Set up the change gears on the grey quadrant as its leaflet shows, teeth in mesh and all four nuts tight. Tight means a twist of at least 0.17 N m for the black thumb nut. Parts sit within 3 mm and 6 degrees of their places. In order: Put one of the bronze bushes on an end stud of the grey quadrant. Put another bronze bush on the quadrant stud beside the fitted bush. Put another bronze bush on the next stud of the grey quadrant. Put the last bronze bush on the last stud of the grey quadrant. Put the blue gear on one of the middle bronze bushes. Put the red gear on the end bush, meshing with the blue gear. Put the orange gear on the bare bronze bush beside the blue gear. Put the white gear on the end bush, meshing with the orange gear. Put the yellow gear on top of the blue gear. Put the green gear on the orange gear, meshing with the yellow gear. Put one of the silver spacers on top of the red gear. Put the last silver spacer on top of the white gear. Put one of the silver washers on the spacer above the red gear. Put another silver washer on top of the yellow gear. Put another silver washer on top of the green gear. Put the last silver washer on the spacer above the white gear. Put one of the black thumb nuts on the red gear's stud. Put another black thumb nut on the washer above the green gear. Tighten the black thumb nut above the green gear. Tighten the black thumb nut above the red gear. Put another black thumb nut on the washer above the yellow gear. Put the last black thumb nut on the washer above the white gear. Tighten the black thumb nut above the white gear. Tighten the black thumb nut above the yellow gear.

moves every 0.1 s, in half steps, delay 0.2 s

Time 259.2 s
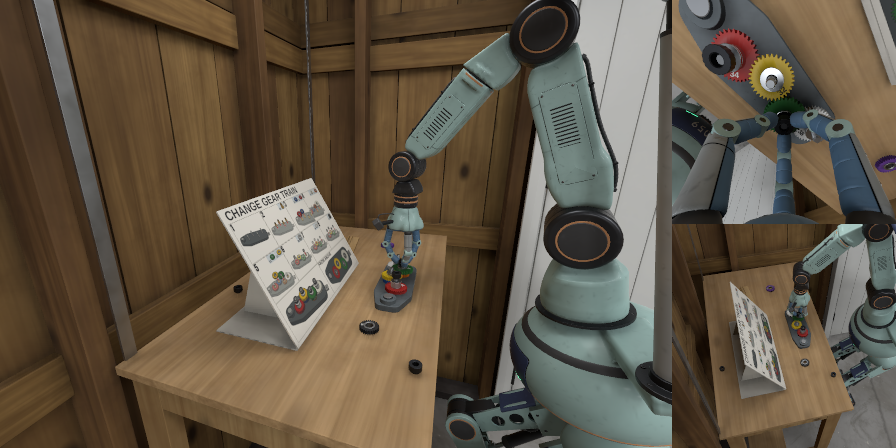C517 R542584448500600500509500600017t500484646i515508646m486509646e592460411

R500500500500610500500
R500500500500610500500
R500500500500612500500
R500500500500612500500
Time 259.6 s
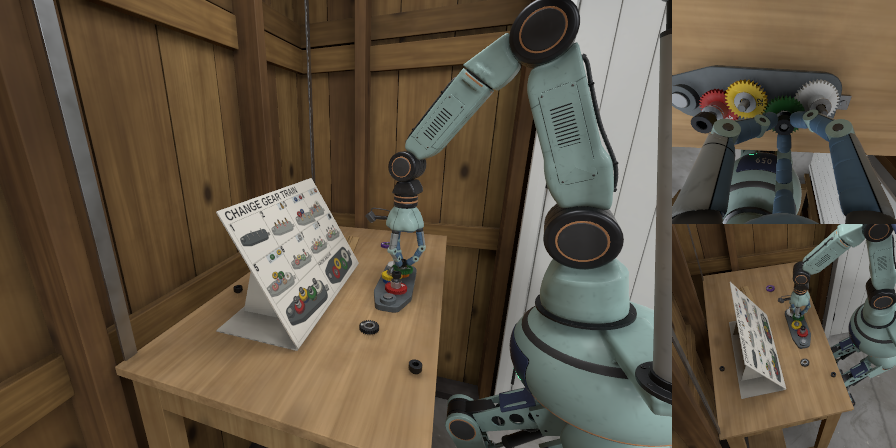C517 R542584448500600500586500552017t500484646i515508646m486508646e592460411

R500500500500612500500
R500500500500594500500m511492494
R500500500500552500500
hold
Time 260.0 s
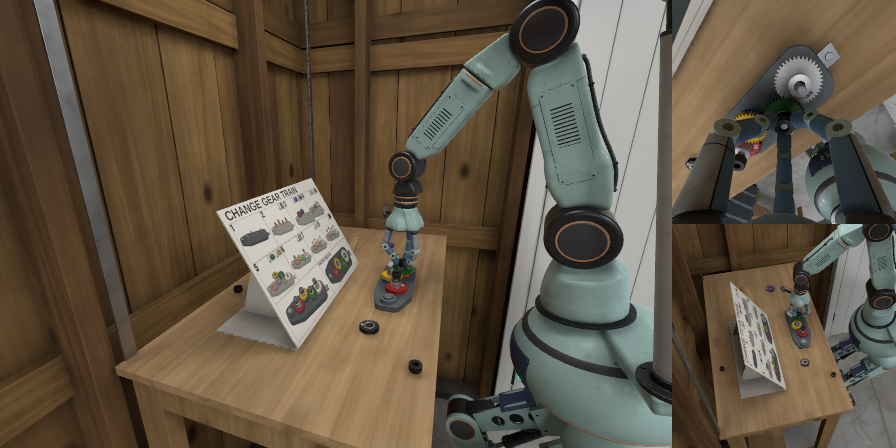C517 R542584448500600500596500473017t500484646i515508646m486508646e592460411

Rt500507497i490498496m507494496
Rt500506497i491498496
Rt500504499i494498498m504496498
Rt500501500i499499500m501499500
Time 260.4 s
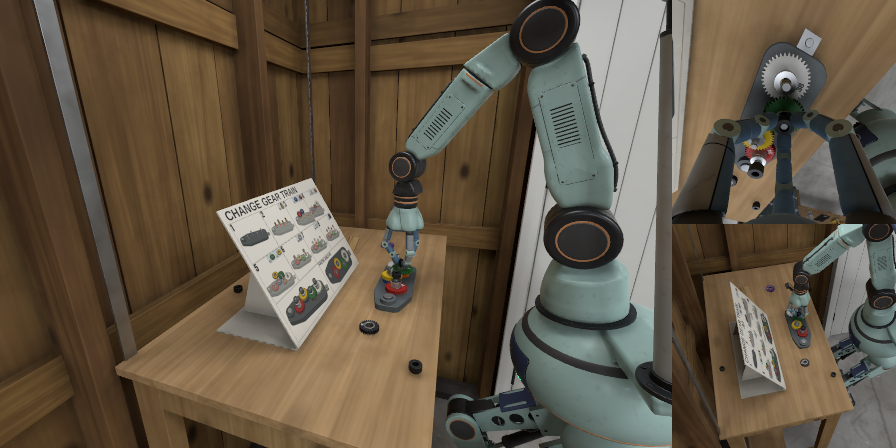C517 R542584448500600500592500460018t500484646i514509646m485508646e592460411

Rt500498500i502500500m499501500
R500500500t500496500i503501500m497502500
hold
Ri502501500
hold
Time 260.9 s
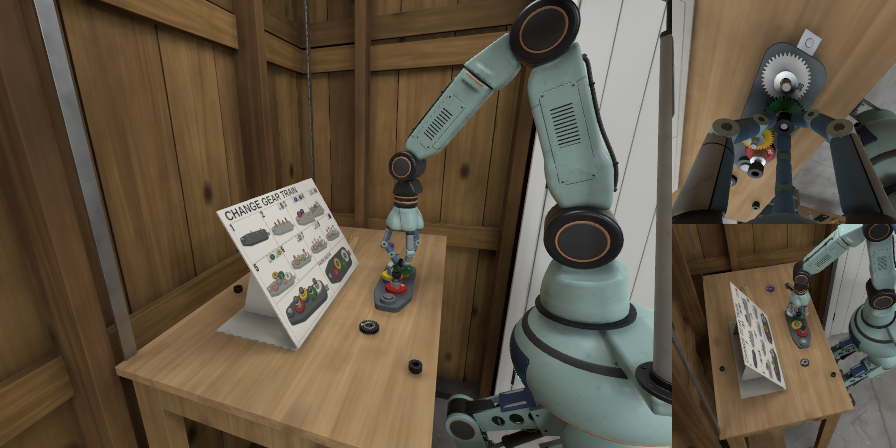C517 R542584448500600500592500460023t500481646i517509646m483510646e592460411

Rt500499500i502501500m499501500
R500500500500484500500
R500500500500442500500t500499500m499501500
R500500500502404499500t500499500
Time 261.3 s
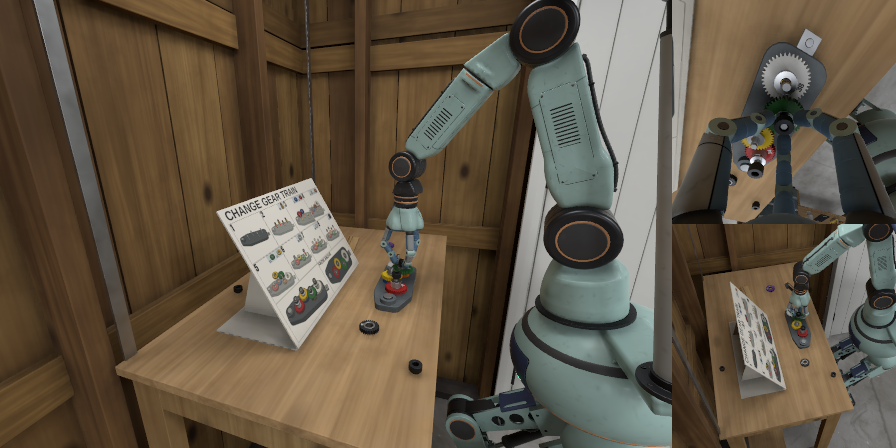C517 R542584448500600500593500464027t500479647i519511646m481511646e592460411

R500500500502390499500
R500500500500390500500
R500500500500388500500
R500500500500388500500
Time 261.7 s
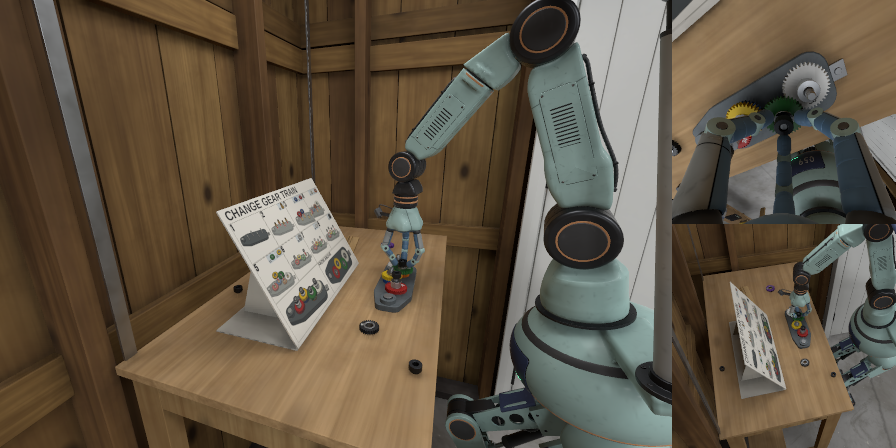C517 R542584448500600501592500538029t500478647i519511646m481511646e592460411

R500500500500390500500
R500500500500390500500
R500500500500390500500
R500500500500388500500
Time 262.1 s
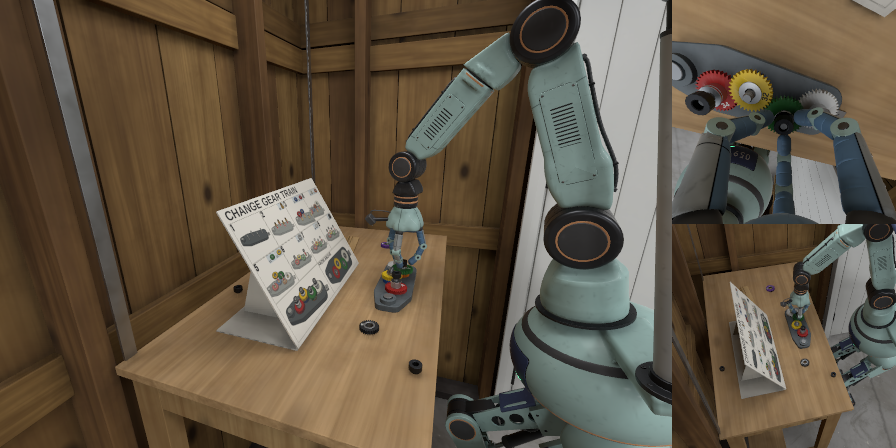C517 R542584448500600501534500594029t500478647i519511646m481511646e592460411

R501500502500390500500
R501500502500388500500
R500500500502388499500
R500500500502388499500
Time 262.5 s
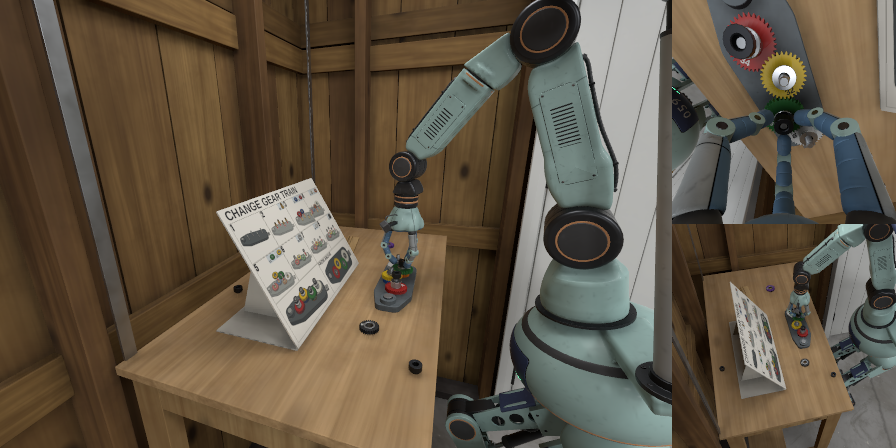C517 R542584448499600500453500588029t500478647i519511646m481511646e592460411

R500500500499388498500
R500500500499388498500
R500500500500388500500
R500500500500390500500
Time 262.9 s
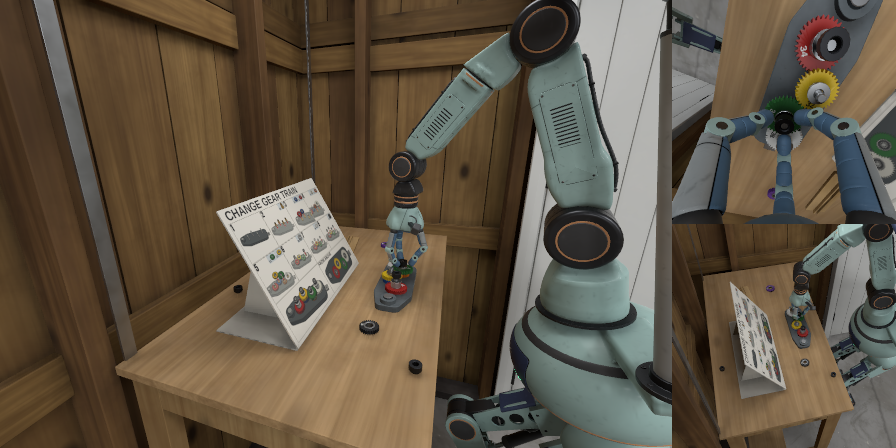C517 R542584448500600500403500524029t500478647i519511646m481511646e592460411

R500500500500390500500
R500500500500388500500
R500500500502388499500
R500500500502390499500
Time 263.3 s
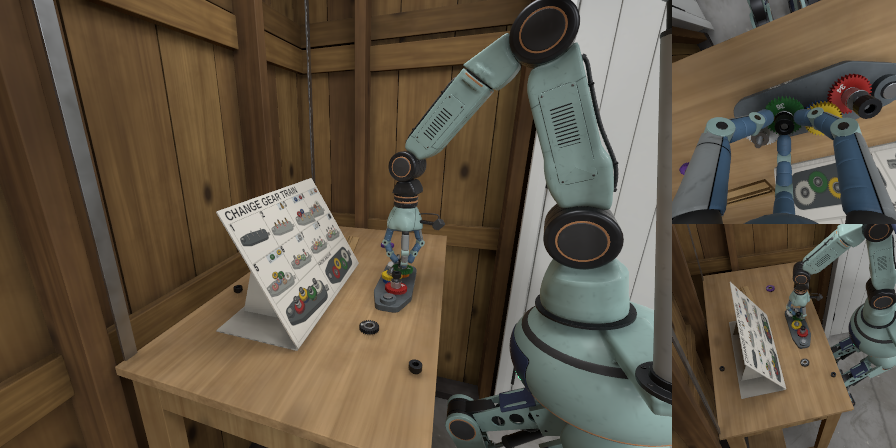C517 R542584448500600500417500445029t500478647i519511646m481511646e592460411

R500500500500388500500
R500500500500388500500
R500500500500388500500
R500500500500390500500
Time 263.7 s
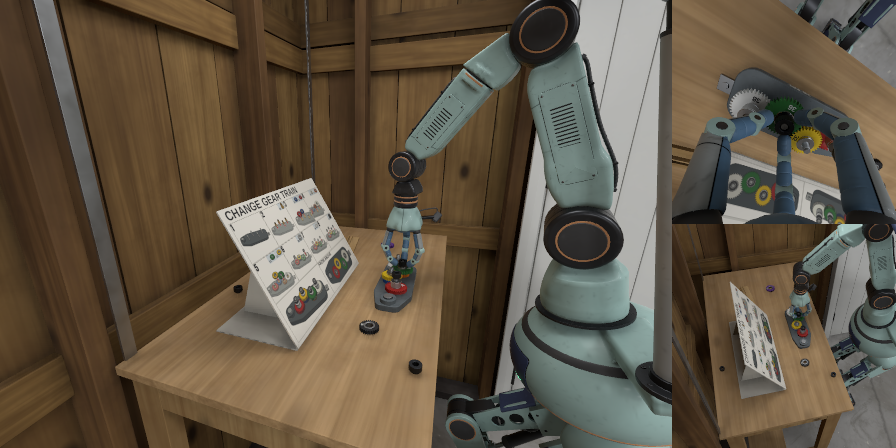C517 R542584448500600500485500401029t500478647i519511646m481511646e592460411

R500500500500388500500
R500500500500406500500
R500500500500450500500
R500500500500484500500
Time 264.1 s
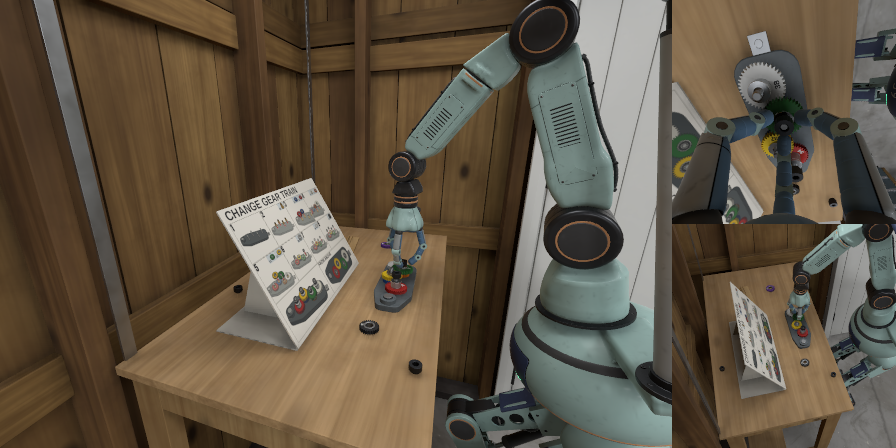C517 R542584448500600500559500419029t500478647i519511646m481511646e592460411

hold
hold
Rt500505500i496498500m504498500
hold
Rt500505500m504498500
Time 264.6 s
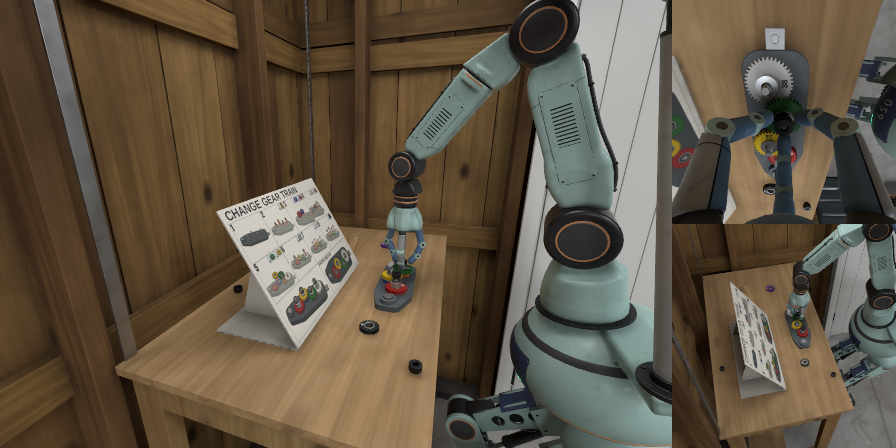C517 R542584448500600500565500424028t500478647i519511646m481511646e592460411

Rt500505500i496498500m504497500
Rt500501500i496498500m499500500
Rt500502499i498499499m502499499
Rt500508496i491495495m510494495
Rt500513494i485491491m517490491
R500500500500516500500t500513494
R500500500500556500500m515491492
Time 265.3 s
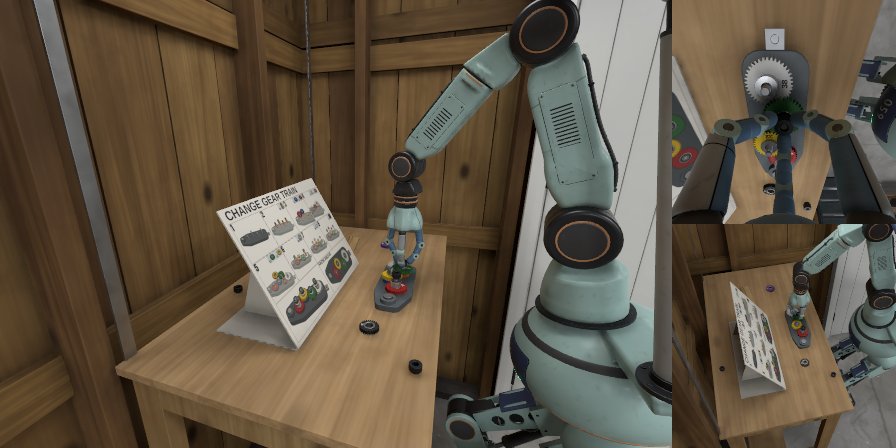C517 R542584448500600500564500424018t500483646i514508646m485509646e592460411

R500500500500588500500
R500500500500602500500i485492491m515490491
R500500500500604500500t500514493i482491490m517489490
R500500500500604500500t500516492i480490488m518487488
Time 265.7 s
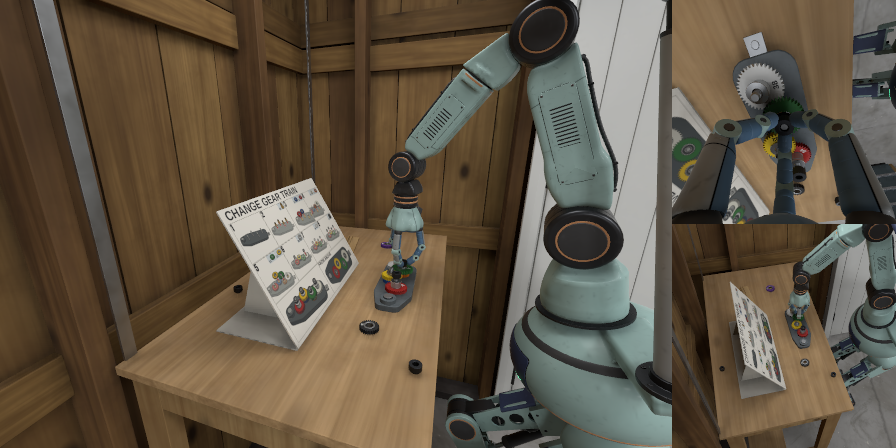C517 R542584448500600500524500403017t500484646i515507646m486509646e592460411

R500500500500604500500t500517491i479490487m519487487
R500500500500604500500
R500498500500604500500
R500498500500602500500
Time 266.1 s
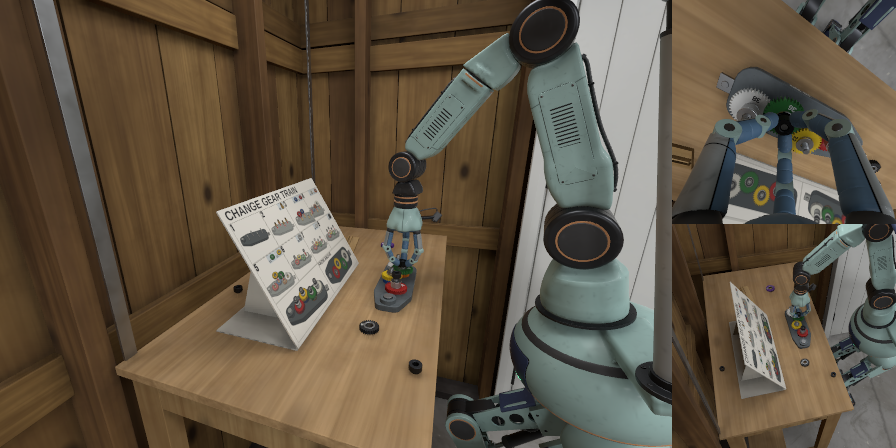C517 R542584448500600500448500414016t500484646i515508646m486509646e592460411

R500500500500604500500
R500500500500604500500
R500498500498604501500
R500498500498604501500
